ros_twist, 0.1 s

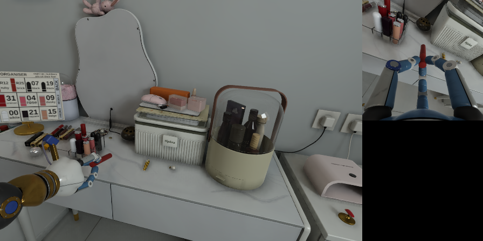R 473 -107 70, 76 56 -34, 56 -82 -9, 13, tips 0 -15 147, 12 7 147, -12 7 147. Base. Camera 337 -591 419, 65 66 -39, 74 -67 9

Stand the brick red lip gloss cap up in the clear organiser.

twist: {linear: {x: -0.016, y: 0.095, z: 0.212}, angular: {x: -0.06, y: 1.08, z: -0.28}}
gripper: {position: 0.000}
thumb: {thumb_x: 0.000, thumb_y: 0.000, thumb_z: 0.000}
index: {index_x: 0.000, index_y: 0.000, index_z: 0.000}
middle: {middle_x: 0.000, middle_y: 0.000, middle_z: 0.000}
cmd_vel: {linear: {x: 0.000, y: 0.000}, angular: {z: 0.00}}
